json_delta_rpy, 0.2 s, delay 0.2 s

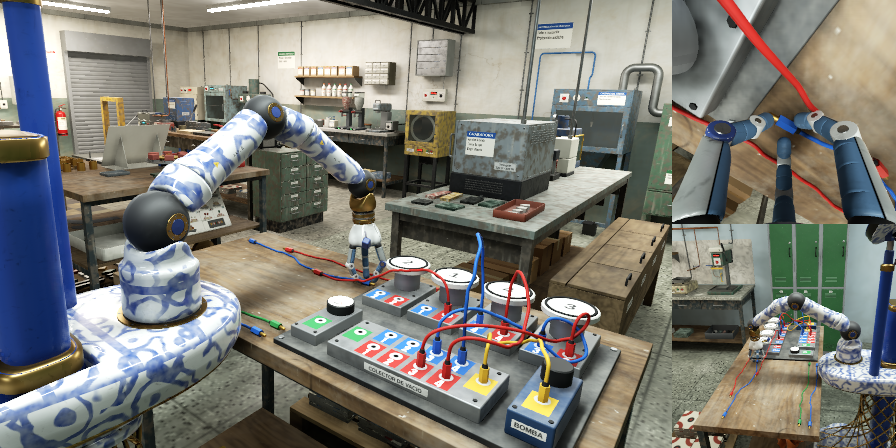R 621 -60 886, 2 -10 -99, -17 98 -11, 28, tips 0 -22 147, 19 11 147, -19 11 147. Base. Camera -369 -773 1363, 74 62 -26, 65 -76 3

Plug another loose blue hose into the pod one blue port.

{"arm": {"position": {"x": 0.4, "y": 0.0, "z": -2.6}}}
